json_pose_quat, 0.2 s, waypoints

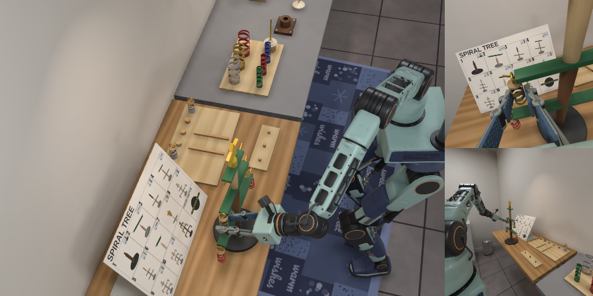R 616 444 1021, 83 -29 -48, -33 -94 0, 27. Base. Camera 540 1231 2435, 5 -60 -80, -100 -2 -5
{"arm": {"position": [0.616, 0.444, 1.021], "rotation": [0.083, 0.847, -0.144, 0.505], "gripper": 0.027}, "base": [0.000, 0.000, 0.000]}

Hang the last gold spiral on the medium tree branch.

{"arm": {"position": [0.616, 0.444, 1.020], "rotation": [0.081, 0.847, -0.140, 0.506], "gripper": 0.037}}
